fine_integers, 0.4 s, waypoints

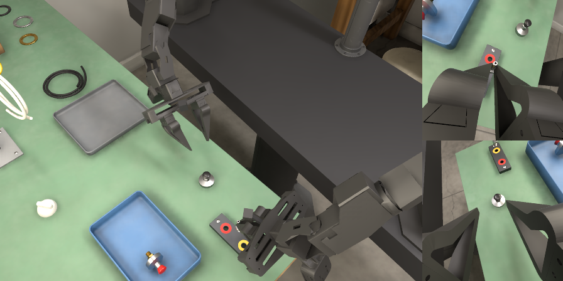R 364 35 91, 3 69 -72, 100 -3 1, 42. L 404 235 66, 12 -61 -78, -97 -25 4, 5. Camera 626 416 706, -37 -47 -80, -79 61 1
36383,3504,9089,-17994,-17569,-7388,4197,40418,23471,6578,20782,-15870,6861,475

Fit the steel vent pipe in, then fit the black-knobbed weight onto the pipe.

36649,6996,6661,-18535,-16656,-7520,4293,40707,23145,5441,20972,-14945,6903,0
